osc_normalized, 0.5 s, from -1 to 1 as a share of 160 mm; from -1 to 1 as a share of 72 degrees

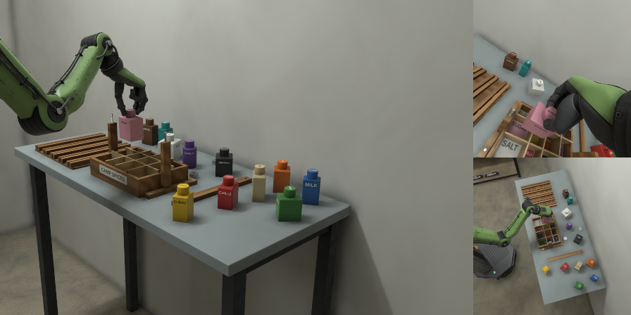R 577 -314 199, -1 -2 -100, 87 -50 0, 23, tips 15 26 124, 24 64 125, 6 65 125, -10 43 56. Base. Camera -743 -1071 557, 90 29 -32, 31 -95 4

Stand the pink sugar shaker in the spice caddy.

[0.001, 0.074, -0.237, 0.008, -0.003, 0.034, 0.83, 0.000, 0.000, 0.000, 0.000, 0.000, 0.000, 0.000, 0.000, 0.000, 0.000, 0.000, 0.000, 0.000, 0.000, 0.000]
